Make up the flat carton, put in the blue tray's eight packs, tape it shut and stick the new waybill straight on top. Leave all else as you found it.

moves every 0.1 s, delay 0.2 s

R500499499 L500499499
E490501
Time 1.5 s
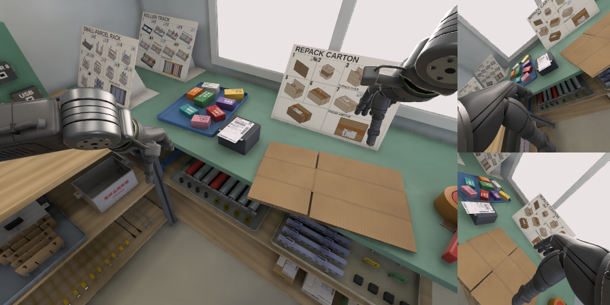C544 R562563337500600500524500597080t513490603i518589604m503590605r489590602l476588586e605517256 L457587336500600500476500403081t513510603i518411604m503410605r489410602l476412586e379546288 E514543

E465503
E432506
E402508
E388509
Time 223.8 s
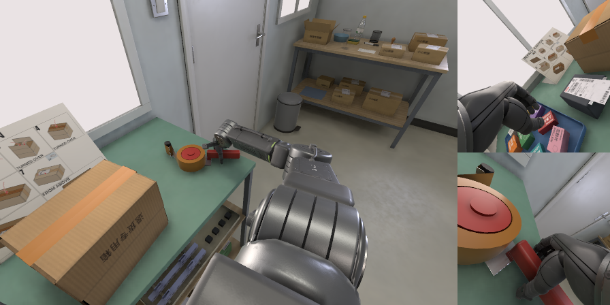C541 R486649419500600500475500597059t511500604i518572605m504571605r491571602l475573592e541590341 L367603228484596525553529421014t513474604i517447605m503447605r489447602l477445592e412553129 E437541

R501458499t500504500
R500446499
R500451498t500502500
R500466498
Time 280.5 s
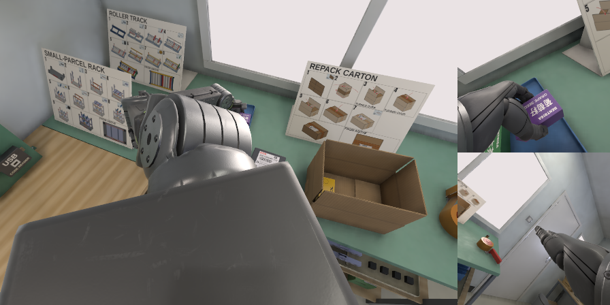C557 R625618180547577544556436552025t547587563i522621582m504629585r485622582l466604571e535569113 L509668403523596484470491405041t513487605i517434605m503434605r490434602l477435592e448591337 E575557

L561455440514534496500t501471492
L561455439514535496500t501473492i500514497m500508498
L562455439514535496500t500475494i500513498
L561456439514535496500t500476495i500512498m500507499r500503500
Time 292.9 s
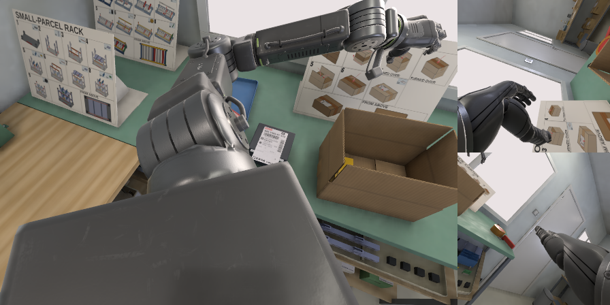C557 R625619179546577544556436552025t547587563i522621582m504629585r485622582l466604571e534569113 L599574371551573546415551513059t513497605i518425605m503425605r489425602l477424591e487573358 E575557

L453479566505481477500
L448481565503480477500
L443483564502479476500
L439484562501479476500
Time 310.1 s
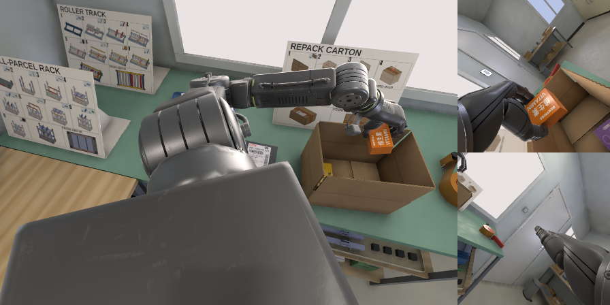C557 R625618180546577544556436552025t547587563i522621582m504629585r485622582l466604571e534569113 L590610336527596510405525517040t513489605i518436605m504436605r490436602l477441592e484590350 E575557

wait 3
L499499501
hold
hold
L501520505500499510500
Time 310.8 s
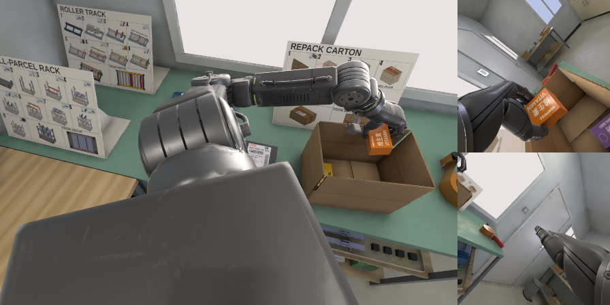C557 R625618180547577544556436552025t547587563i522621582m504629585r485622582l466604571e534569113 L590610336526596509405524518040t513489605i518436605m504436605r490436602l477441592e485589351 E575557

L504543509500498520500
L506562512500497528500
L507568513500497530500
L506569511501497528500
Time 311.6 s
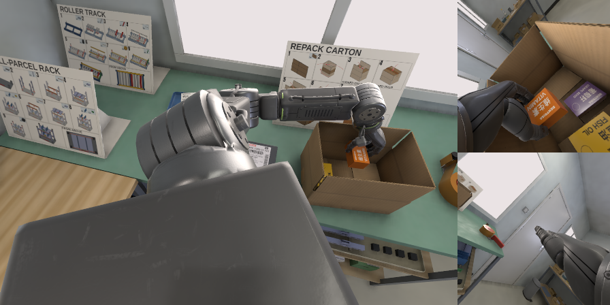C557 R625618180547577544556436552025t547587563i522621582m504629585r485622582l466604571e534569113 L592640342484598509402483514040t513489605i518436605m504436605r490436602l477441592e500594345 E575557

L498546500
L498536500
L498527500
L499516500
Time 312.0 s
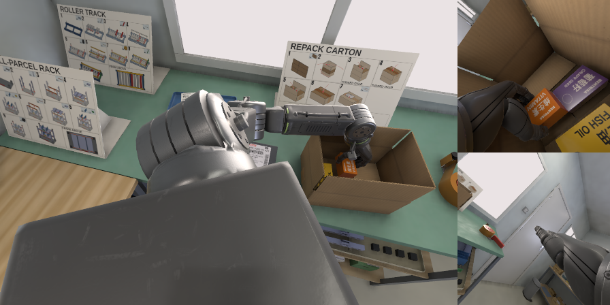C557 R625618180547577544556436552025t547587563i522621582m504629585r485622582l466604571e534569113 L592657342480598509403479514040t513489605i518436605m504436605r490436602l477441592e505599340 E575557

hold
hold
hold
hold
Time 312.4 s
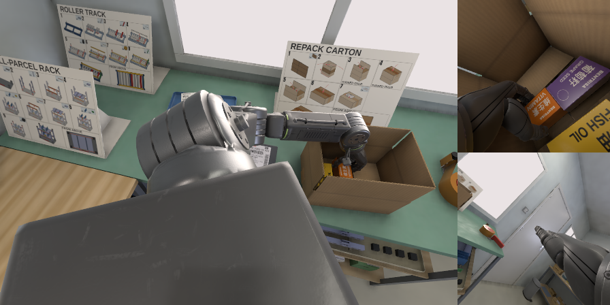C557 R625618180547577544556436552025t547587563i522621582m504629585r485622582l466604571e534569113 L592662342480598510403479514040t513489605i518436605m504436605r490436602l477441592e505601338 E575557

Lt500484498i499509499m500504499r500502500
Lt500494500i500503500m500501500r500501500
Lt500501500i500499500m500499500r500499500l500499500
Lt500501500i500499500m500499500r500499500l500498500
Lt500501500i500498500m500498500r500498500l500497500
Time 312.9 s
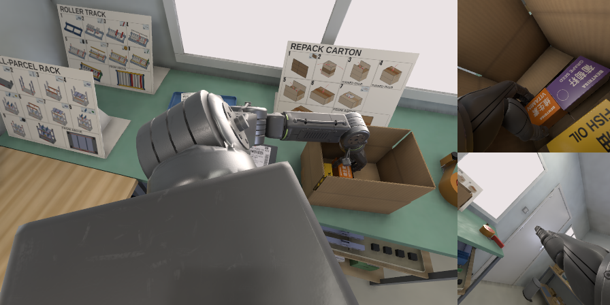C557 R625618180547577544556436552025t547587563i522621582m504629585r485622582l466604571e534569113 L592662342480598510403479514041t513490605i518436606m504436605r490436603l477441592e505601338 E575557

Lt500502500i500498500m500497500r500497500l500497500
Lt500505500i500494500m500495500r500493500l500493500
Lt500503500l500489500
Lt500501500m500497500
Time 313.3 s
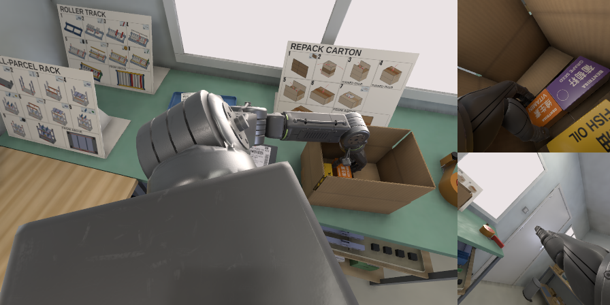C557 R625618180547577544556436552025t547587563i522621582m504629585r485622582l466604571e534569113 L592662342480598510403479514048t513493605i518432606m504432605r489432603l476437592e505601338 E575557

Lt500499500
Lt500498500
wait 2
L499498500
L499494500
L499486500
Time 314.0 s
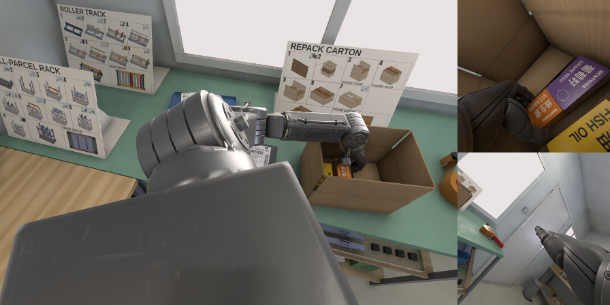C557 R625618180547577544556436552025t547587563i522621582m504629585r485622582l466604571e534569113 L592662342480598510403479514051t513493605i518429606m504429605r489428603l476427592e505601338 E575557

L499476500
L499459500500500499500
L498443500500500497500r500501500
L497426497500500491500
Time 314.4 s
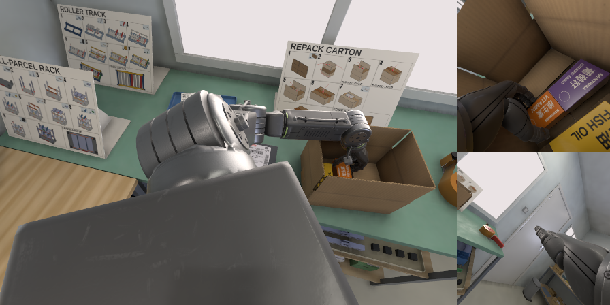C557 R625618180546577544556436552025t547587563i522621582m504629585r485622582l466604571e534569113 L592659342481598510403479514051t513493605i518429606m504429605r489428603l476427592e505600339 E575557

L495414494500500483500
L491410491500500474500
L484413491500499469500e450482520
L471427499499493470500e438481516
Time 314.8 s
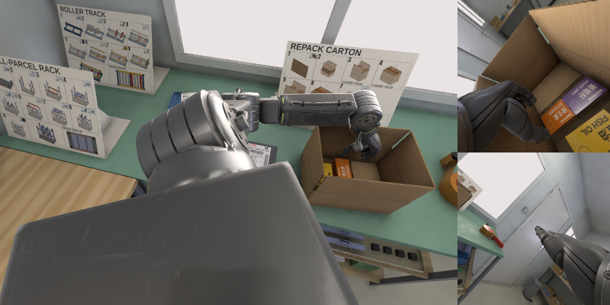C557 R625618180546577544556436552025t547587563i522621582m504629585r485622582l466604571e534569113 L592639342488599510402487513051t513493605i518429606m504429605r489429603l476427592e500595345 E575557

L456444509497487474500e428480511
L440466522495479482500e419483500
L427483533493474488500e415496483
L419495541492470493500e417510465
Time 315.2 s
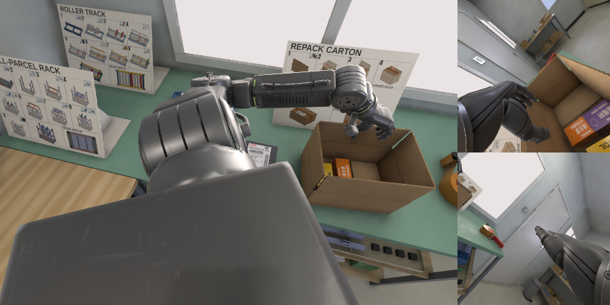C557 R625618180546577545556436552025t547587563i522621582m504629585r485622582l466604571e534569113 L586614341520598510402519507051t513493605i518429606m504429605r489429603l476427592e482589351 E575557

L414503547492468496500
L414510552492468498500
L415517554491469499500
L417523556490470500500
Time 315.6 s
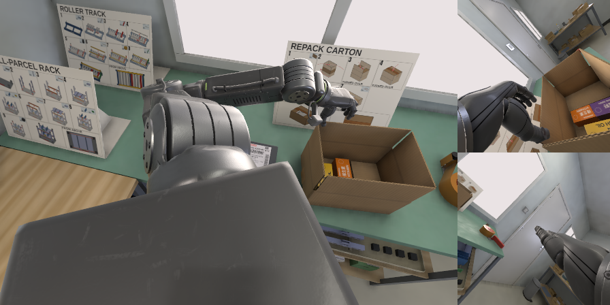C557 R625618180546577545556436552025t547587563i522621582m504629585r485622582l466604571e535569113 L564610352529595508407530477051t513493605i518429606m504429605r489429603l476427592e456590343 E575557

L418527556490471500500
L418529557490471500500
L419530556490472500500
L419531556489472500500
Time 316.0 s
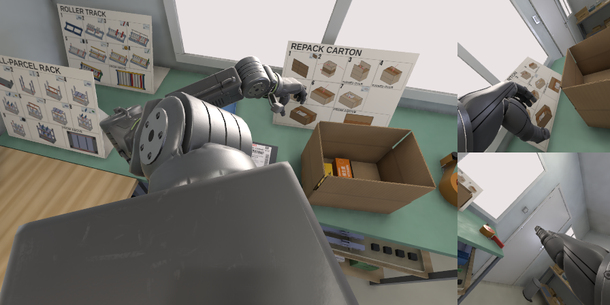C557 R625618180547577545556436552025t547587563i522621582m504629585r485622582l466604571e535569113 L539616369528596507420527446051t513493605i518429606m504429605r489429603l476427592e439594327 E575557

L420531556489472500500
L420531556489471500500
L420531556489471500500
L420531556489471500500
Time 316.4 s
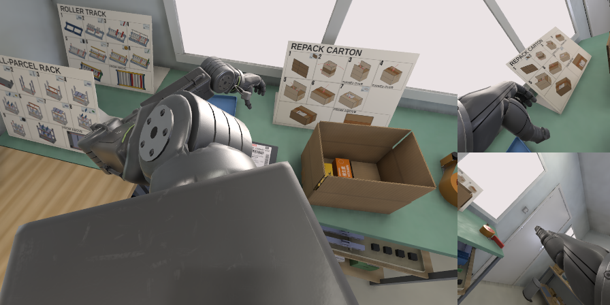C557 R625618180547577544556436552025t547587563i522621582m504629585r485622582l466604571e535569113 L514625387527596503440519422051t513493605i518429606m504429605r489429603l476427592e433594318 E575557

L420530556489472500500
L420530555490472500500
L420530555490472500500
L420531555490472501500
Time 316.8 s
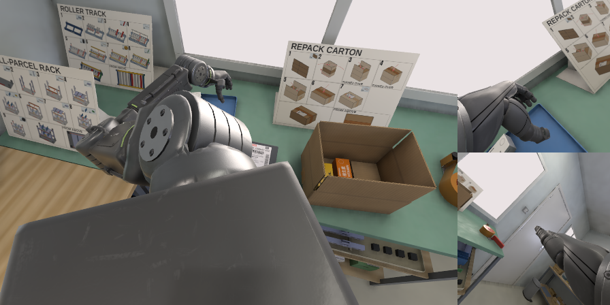C557 R625618180547577544556436552025t547587563i522621582m504629585r485622582l466604571e535569113 L490634405527596499466508406051t513493605i518429606m504429605r489429603l476427592e433594319 E575557

L424529552490473501500
L443521538493479501500
hold
hold
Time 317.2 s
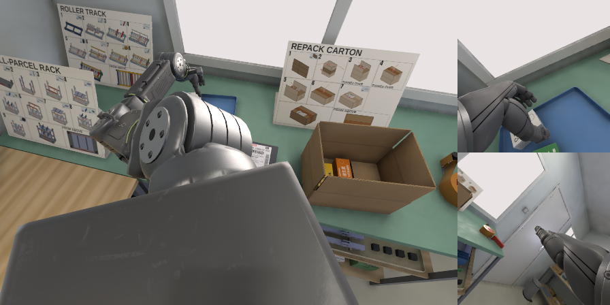C557 R625618180547577544556436552025t547587563i522621582m504629585r485622582l466604571e535569113 L466644422528596495495497400051t513493605i518429606m504429605r489429603l476427592e439592328 E575557

L495501501500498501500
hold
hold
hold
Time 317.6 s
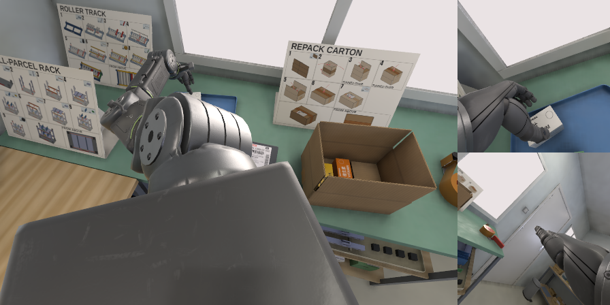C557 R625618180547577544556436552025t547587563i522621582m504629585r485622582l466604571e535569113 L458647427529596495505493400051t513493605i518429606m504429605r489429603l476427592e442590333 E575557

L498508499t500505500i500495500m500494500r500494500l500495499
L497516499
L497523498500499500500
L498525499
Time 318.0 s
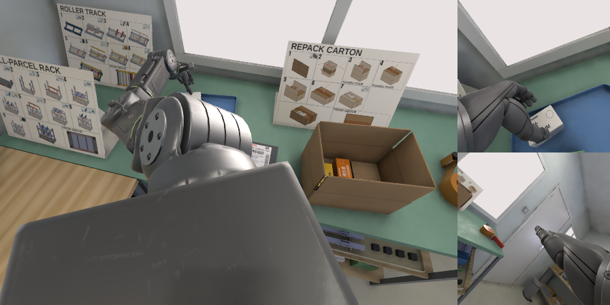C557 R625618180547577544556436552025t547587563i522621582m504629585r485622582l466604571e535569113 L458647427528596495505493400053t513493605i518428606m504428605r489428603l476426592e442590333 E575557

L499527499
L500527499
L500528499
L499527499
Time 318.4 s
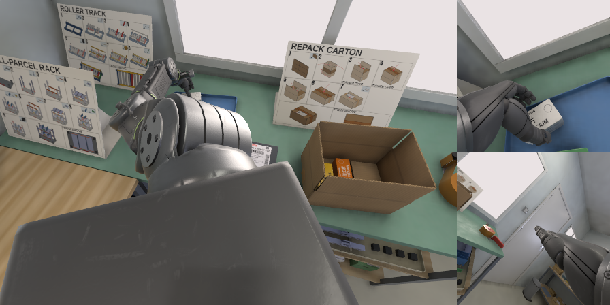C557 R625618180547577544556436552025t547587563i522621582m504629585r485622582l466604571e535569113 L457655427529596495506493400061t513497605i518424606m504423605r489423603l476422591e446593334 E575557

L499519499
hold
L500505499
hold
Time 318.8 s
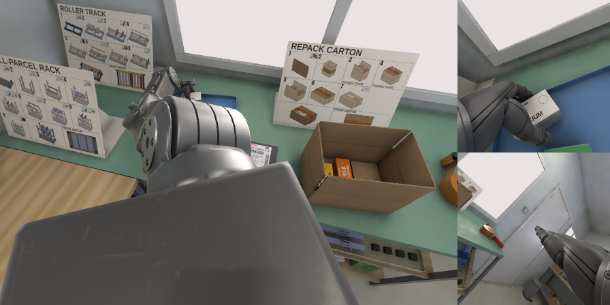C557 R625618180547577544556436552025t547587563i522621582m504629585r485622582l466604571e535569113 L457663427529596495506493400061t513498605i518424606m504425605r489423603l476422591e451595337 E575557

Lm499499500
hold
L500504500t500496500i500504500m499505501r500504500l501508501
L500504501t500491500i500509500m499511501r500510500
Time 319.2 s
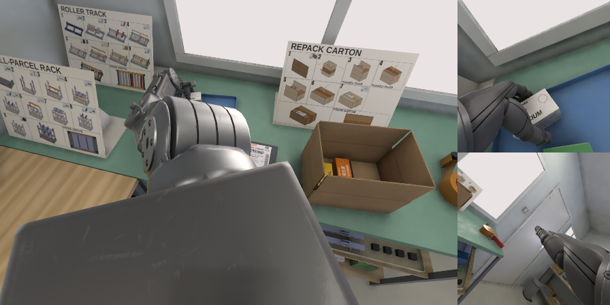C556 R625618180547576545556436552025t547587563i522621582m504629585r485622582l466604571e535569114 L457663428528596497506495400061t513498605i518424606m504424605r489423603l476422591e451595337 E575557

Lt500490500i500510500m499512501r500511500
Lt500494500i500505500m500503500r500506500
Lt500489499i500504499m500501499r500504499l500503500
Lt502473494i499511498m500505498r500501500
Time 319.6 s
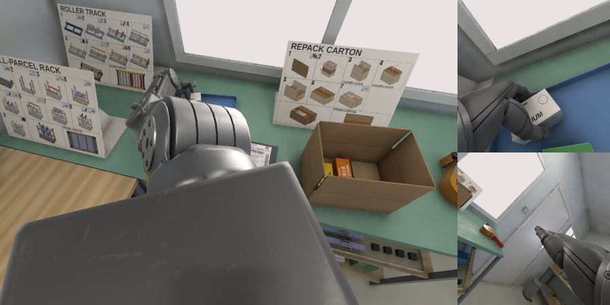C557 R625618180547577544556436552025t547587563i522621582m504629585r485622582l466604571e535569113 L457664427528596496506494400046t513491605i518432606m503433606r489432603l477430592e452595337 E575557

Lt503460487i499519496m500510497
Li499520496r500506499
L499499500t503461485i500524494m501515496l500504500
Lt502464488i500523495m501515497l500505500
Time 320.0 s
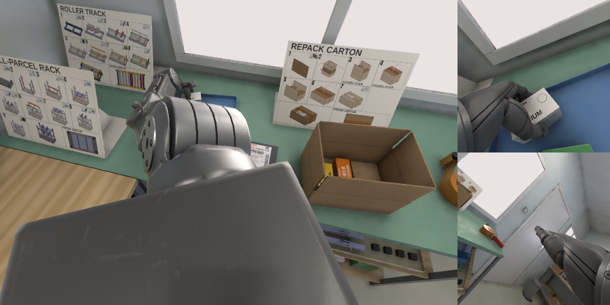C557 R625618180547577544556436552025t547587563i522621582m504629585r485622582l466604571e535569113 L458664427528596495506493400042t513487604i517432605m503432605r489432603l477433592e452595337 E575557

L499500501t501468490i500519496m501513497r501505499
Lt500473493i500516498m500509499l500501500
L499499501t498479496i500512499m500507499r501503500
L499497501t498484497i500509499m500505499r500502500
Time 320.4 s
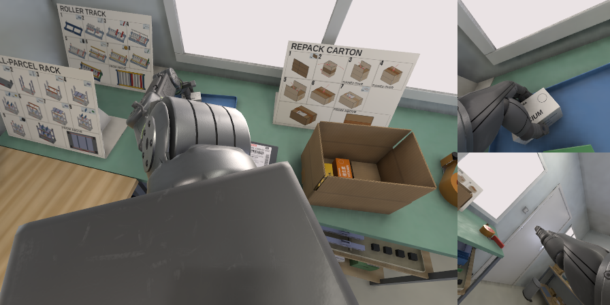C557 R625618180547577544556436552025t547587563i522621582m504629585r485622582l466604571e535569113 L457665427528596495506493400042t514488605i517433605m503433605r489434602l477436592e452595337 E575557

L500489501t497488498i500507499m501505499r500501500
L500477501t497489498i500506499m501504499l500499500
L500462501t498485498i500508499m501505499
L499448499t500477495i500512498m500507498r500503500e467483489
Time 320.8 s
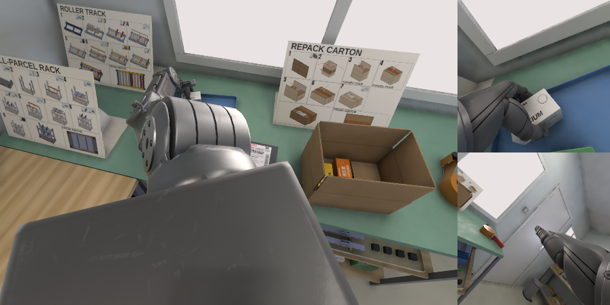C557 R625618179547577544556436552025t547587563i522621582m504629585r485622582l466604571e535569113 L457662428528596495506493400044t512490605i517433605m503433605r489433602l477435592e451594337 E575557

L499436499t502468492i500516498m500510498l500501500
L499428499t503467491i500516497r500504499
L500425499i500517497m500511498
L501424499t502469492i500516497e480478497
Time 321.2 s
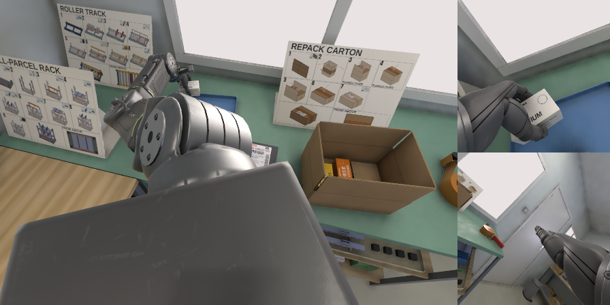C557 R625618180547577544556436552025t547587563i522621582m504629585r485622582l466604571e535569113 L457647428528596495507493400043t512489604i518434605m503433605r489433602l477434592e443590334 E575557

L501436499t501472493i500515497m501510498e489487499
L500458499t501475494i500513498m501509498r500503500e496494500
L500479500t501478495i500511498m501508498
Lt500480497i500510499m500507499r500502500
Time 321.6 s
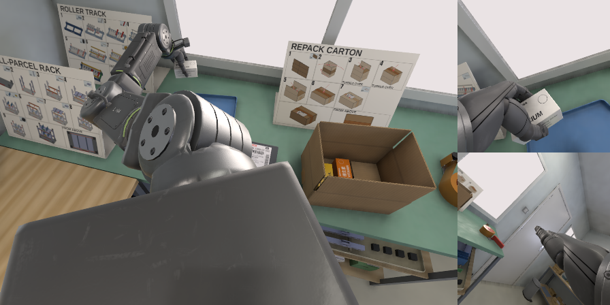C557 R625618180547577544556436552025t547587563i522621582m504629585r485622582l466604571e535569113 L457625428528596495506493400043t512489605i518434605m503434606r489434602l477434592e436583333 E575557

Lt500481497
Lt500482497i500509499m500506499
hold
Lt501480496i500510498m500507498
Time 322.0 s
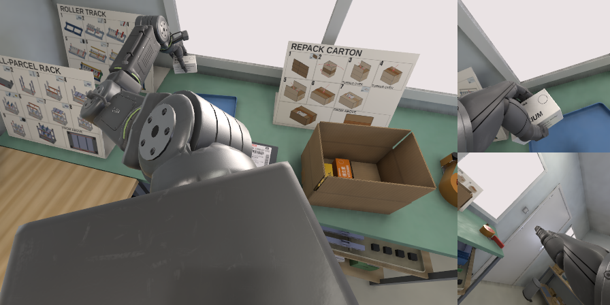C557 R625618180547577544556436552025t547587563i522621582m504629585r485622582l466604571e535569113 L457622428528596495506493400043t512489605i518434605m503434606r489434602l477434592e436583333 E575557

L500499498t501476495i500512498m500508498
Lt501474495i499513498r501503500
Lt501472494i499514498m500509498
hold
Lt501473494
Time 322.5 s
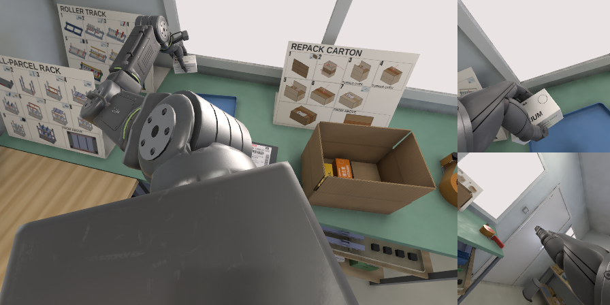C557 R625618180547577544556436552025t547587563i522621582m504629585r485622582l466604571e535569113 L457622428528596495506493400043t512489604i518434605m503434605r489434602l477434592e436583333 E575557

Lt501474494
hold
Lt501476495i500512498m501508498
R500495499e500496500 L499494499e499496500
R500487499e500488500 L499486499t501477495e499488500
R500477499e500478499 L500476499r500503499e499479500
R499469499e500470499 L500468499e499473500
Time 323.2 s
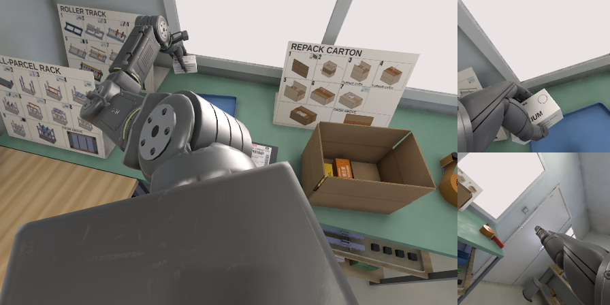C557 R625618179547577544556436552025t547587563i522621582m504629585r485622582l466604571e535569113 L457622428528596495506493400043t513489605i517434605m503434605r490434602l477434592e436583333 E575557

R499469499e500469499 L500467499e500471500
R499468499e500469499 L500467499e500470500
R500470500e500470500 L500469499e500470500
R500473500e500473501 L500473499e501471500
